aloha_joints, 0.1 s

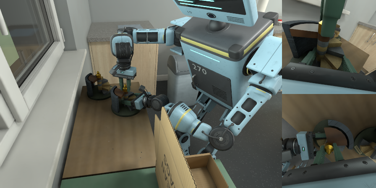R joints 113 48 -81 112 -91 96 27, 470 -216 125, -1 0 -100, 61 -79 -1, 27. L joints 65 4 -70 94 -155 28 12, 449 -228 46, 35 -90 -27, -93 -36 0, 72. Torso joints 390. Base. Camera 848 505 639, -46 -69 -56, -83 55 0
[1.142, 0.073, -1.228, 1.647, -2.701, 0.497, 0.209, 0.66, 1.970, 0.836, -1.421, 1.963, -1.589, 1.672, 0.465, 0.24, 0.390, 0.000, 0.000, 0.000]

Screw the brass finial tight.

[1.143, 0.073, -1.228, 1.648, -2.701, 0.498, 0.209, 0.57, 1.961, 0.835, -1.408, 1.962, -1.591, 1.680, 0.919, 0.00, 0.390, 0.000, 0.000, 0.000]
